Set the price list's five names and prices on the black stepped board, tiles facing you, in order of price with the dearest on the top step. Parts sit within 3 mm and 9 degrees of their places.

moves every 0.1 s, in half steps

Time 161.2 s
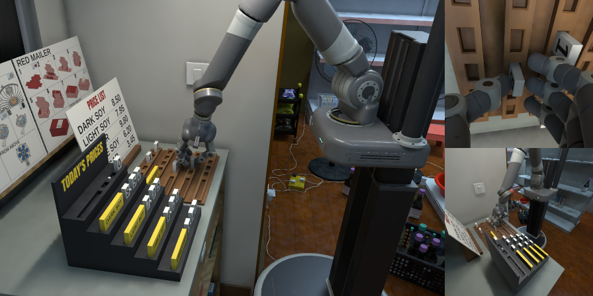C528 R480661538482596523403480510016t500479675i530519678m500519678r470519678e544512510

hold
hold
Rt500504501i500496501m500495500r500495500
hold
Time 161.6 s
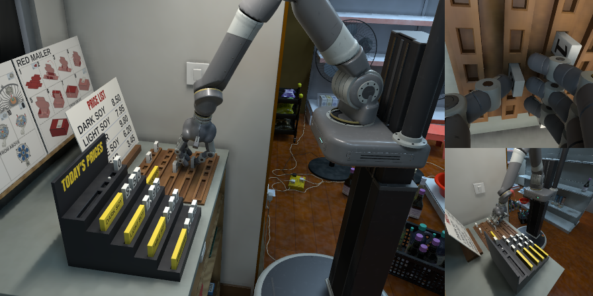C528 R480661537482596523403479510015t500480675i530518678m500518678r470518678e544512510

Ri500496500r500496500
Rt500503499i500498499m500498499r500498499
R500496500m500498499
R500490500t500504499i500498500m500496499r500498500
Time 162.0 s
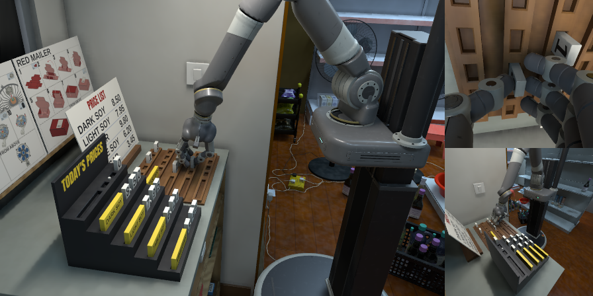C528 R480661537482596523403479510010t500483676i530514678m500516678r470514678e544511510

R500480500
R502468500t500503499i500499500
R495458490e528478507
R482452467502500500500t500502499m500497499e526482497
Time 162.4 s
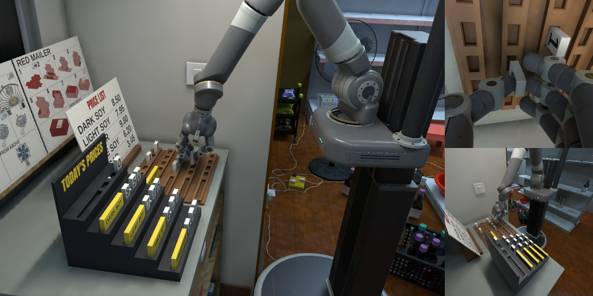C528 R480654537482596523403479510009t500483676i530513678m500516679r470512678e549508511

R469450444502500502500e523486479
R462448428504502502500t500501499e520492467
R458450420504502504500i500501500r500501500e516498463
R454452415504500506500
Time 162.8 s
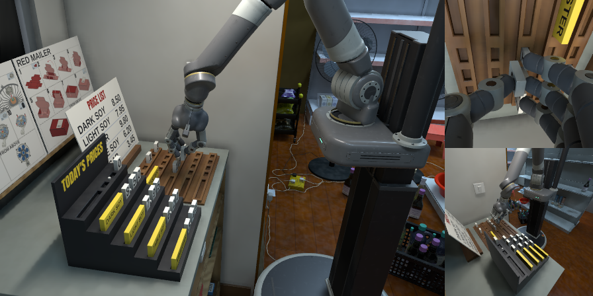C528 R472643522480595525403477510010t500482676i530513678m500515679r470512678e554505505

R453454413506500506500
R453456411506500506500t500503499i500499500r500499500
R451458411506502506500t500504499m500497499
R451460413508502506500
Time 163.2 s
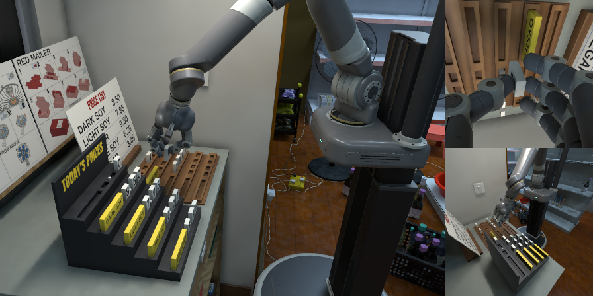C528 R463634505476593529404472510010t500482676i530514678m500515679r470513678e554508495

R449464411508500508500m500496499
R447466411506500508500t500503499
R445468413506500506500t500502500i500501500m500497499
R443472413506500506500r500501500
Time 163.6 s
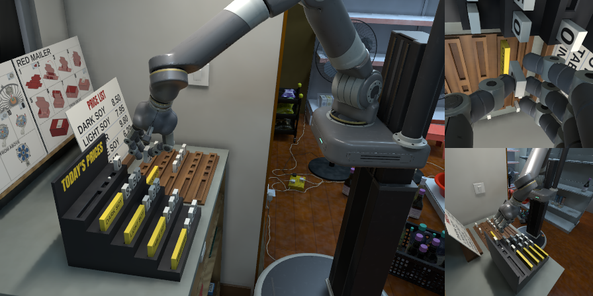C528 R449625483471589534406467509009t500483676i530513678m500515679r470512678e551514485

R442480419504500506500t500501500
R442484429504500506500
R445492447504500506500
R450500467
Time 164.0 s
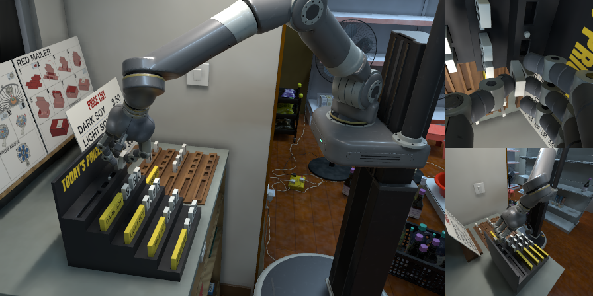C528 R437621467468587537408463508009t500482677i530514678m500515679r470513678e544526476

R465508484
R482516497500500502500m500498499
R496516502
hold
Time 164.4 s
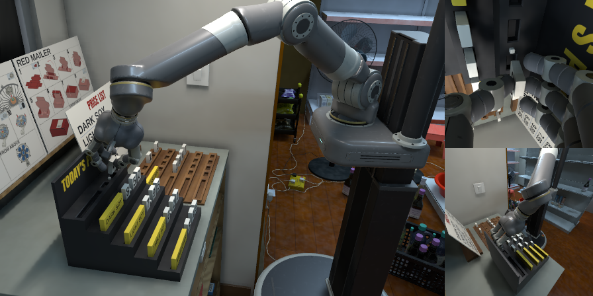C528 R432624465468587538408462508009t500482677i530514678m500515678r470513678e540532474

R502500500
hold
R500500500
R500502500
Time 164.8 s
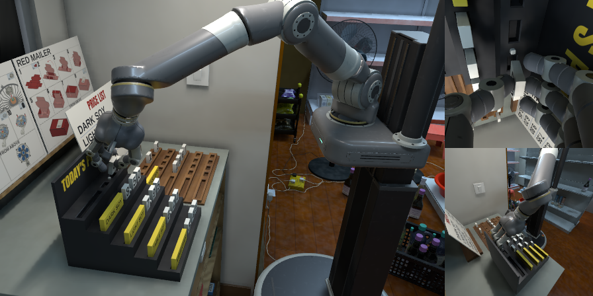C528 R432624465467587538408462508010t500482677i530514678m500515678r470513678e541531474

R502504500500500496500
R502506500
R500508500500500498500
R500510498
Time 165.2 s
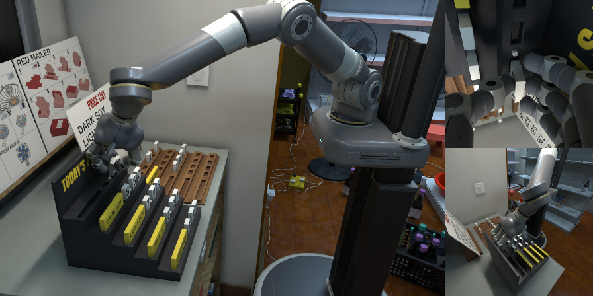C528 R432625464469587538407463508010t500482677i530514678m500515678r470513678e540533474

R500508496
R500508498502500502500
R498508504504500506500
R498510506505502512500
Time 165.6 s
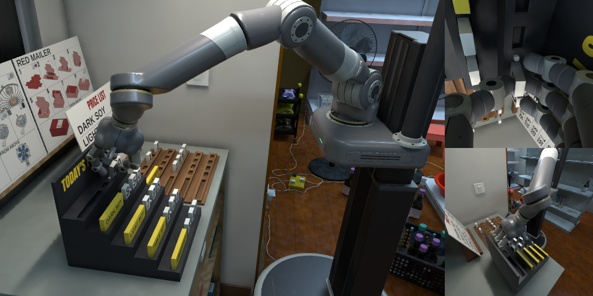C528 R432628464467586539408462508010t500482677i530514678m500515678r470513678e540533473

R498512506507502518500
R500510504507500516500
hold
hold
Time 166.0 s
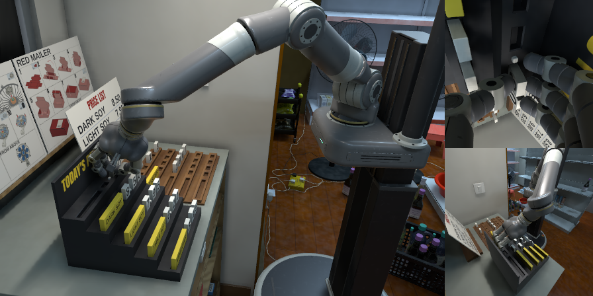C528 R432629465459581543412452507010t500483676i530514678m500516679r470513678e543533469

hold
hold
Rt500501500m500499500
Rt500501500m500500501
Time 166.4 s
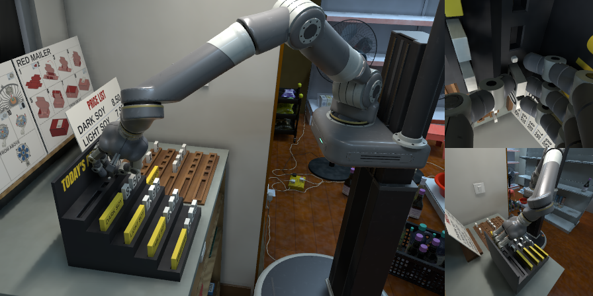C528 R432629465459581543412452507010t500483676i530514678m500516679r470513678e543533469

Rt500498500i500502500m500501500r500502500
Rt500497500i500503500m500502499r500503500
Rt500495500i500504500m500503499r500505500
hold
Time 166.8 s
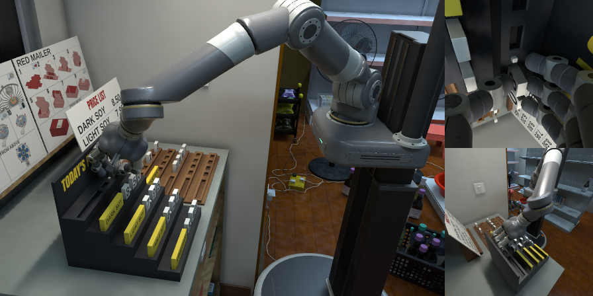C528 R431629465459581543412452507015t500481676i530516678m500519679r470515678e543533469

Ri500502500
Rt500497500
R500494500
R500484500t500497501
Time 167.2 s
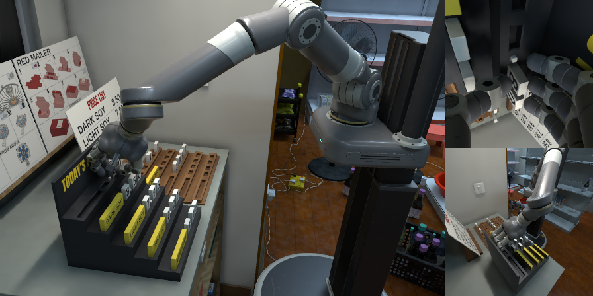C528 R431629465459581543412452507019t500478676i530518678m500520679r470518678e543533470

R501474510
R507470528500500498500t500500501i500501500
R514472547498500496500t500501500
R523480561496500496500m500499499
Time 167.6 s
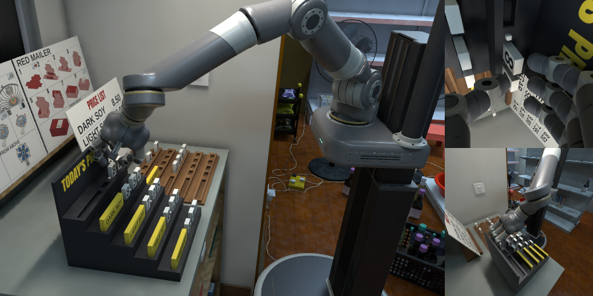C528 R433623471460581542412454507020t500477677i530518678m500520679r470518678e545527473

R530488574494500494500r500501500
R538500582492500492500t500501499
R541512588493500490500
R545522591493500488500
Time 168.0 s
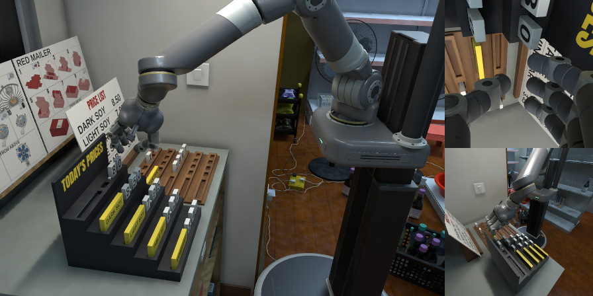C528 R441623489465585538409459508018t500478676i530518678m500519678r470519678e549516484

R545528593491498487500
R545534593491498487500
R545540591491500487500
R545546589491500487500
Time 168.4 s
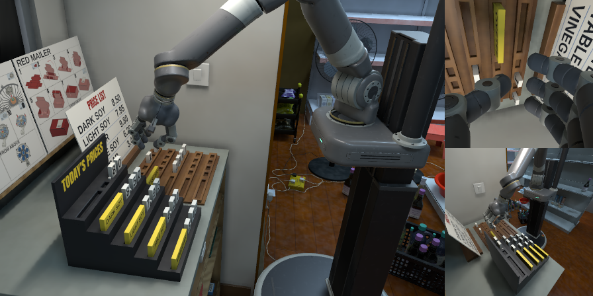C528 R451631509472591532406468510017t500479676i530518678m500519678r470519678e550510496

R543548586491498489500
R543550586493498490500
R542550582495500490500
R538552574494500492500
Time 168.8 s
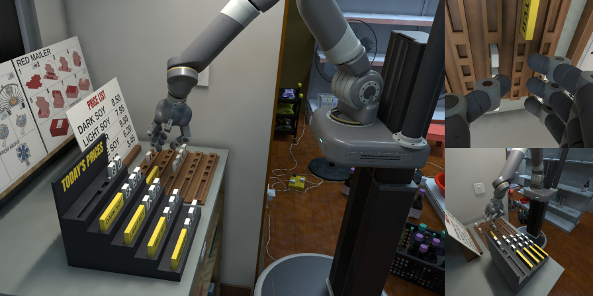C528 R461642528479594526403476510017t500479676i530518678m500519678r470519678e547510507

R533550564494500494500
R527544552496500496500
R518536535
R509528515
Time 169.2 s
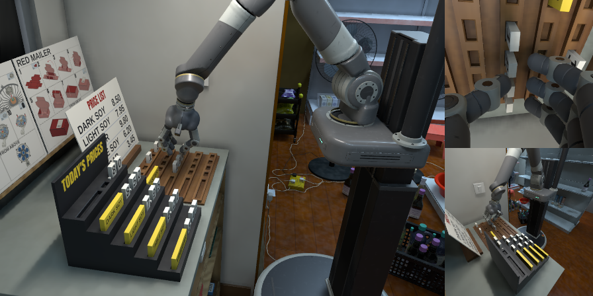C528 R467652539482596524403480511017t500479676i530518678m500519678r470519678e544512514

R502518502
hold
R500500500
hold
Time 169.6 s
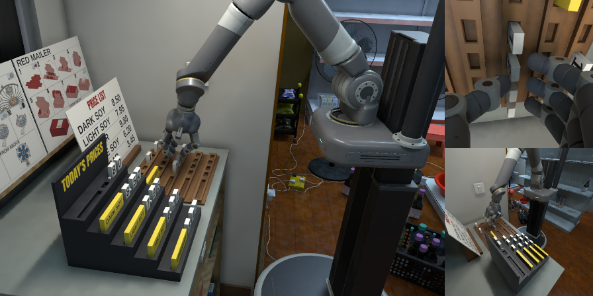C528 R467655540483596524403480511017t500479676i530518678m500519678r470519678e542513514

hold
R498516500
R500532500498500500500
R500532500
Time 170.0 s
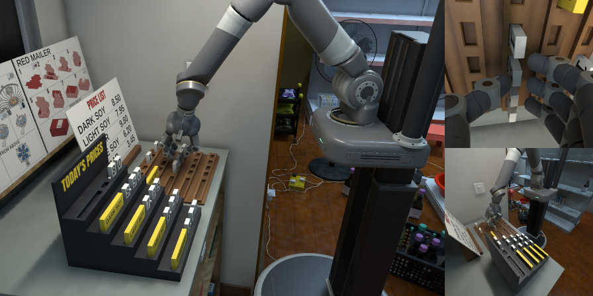C528 R467658540483596523403480511017t500479676i530518678m500519678r470519678e540515514

R500524500
R500512500
hold
hold
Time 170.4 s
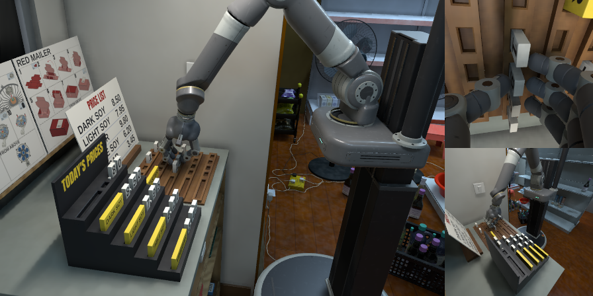C528 R467661540483596523403480511017t500479676i530518678m500519678r470519678e538517514

hold
Rt500504500i500497500m500496500r500496500
Rt500505500i500496500r500495500
Rm500496500
Rt500502500i500499500m500499500r500499500
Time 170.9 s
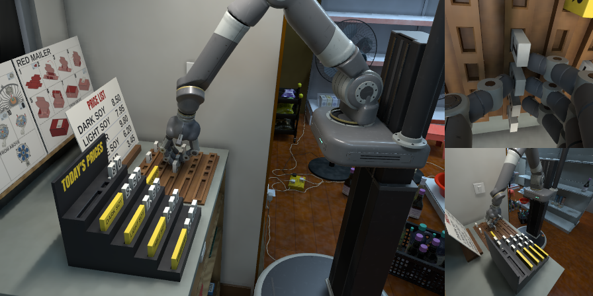C528 R467661540483596523403480511011t500482676i530515678m500516678r470515678e538517514

Rt500502499i500499500m500499500r500499500
R500494500t500503499i500499500m500498500
R500484500
R500472500m500497499
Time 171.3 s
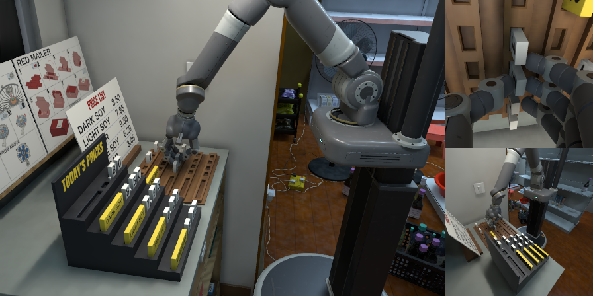C528 R467660540483596523403480511010t500483676i530514678m500516678r470514678e539516514

R500462498i500499500r500499500
R495454488
R487450475502500500500
R480448457504500502500
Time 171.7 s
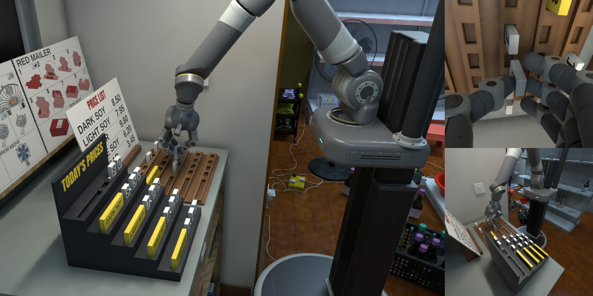C528 R466651538482596523403479511009t500483676i530514678m500516678r470514678e544511513

R475450439
R472450424504500502500
R468452416504500504500
R467454408506500506500
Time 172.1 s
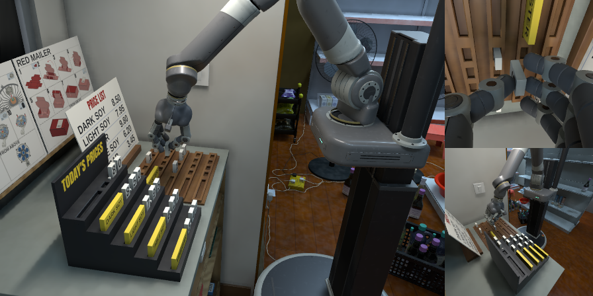C528 R460639521480595526403477510009t500483676i530514678m500516678r470514678e549509505

R467458406506500506500
R465462404506500506500
R465464404506500506500
R465468402506502506500
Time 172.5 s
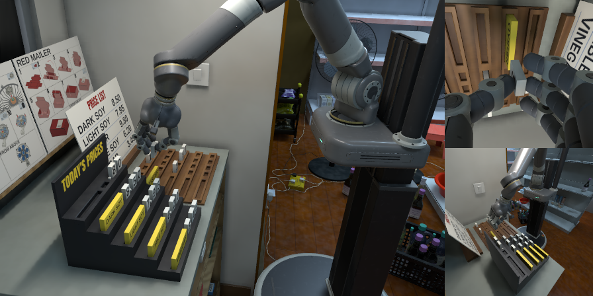C528 R452630500475592530405472509009t500483676i530514678m500516678r470513678e550511494

R465470402506502506500
R463474402506500506500
R461476402506500506500
R461480404504500504500
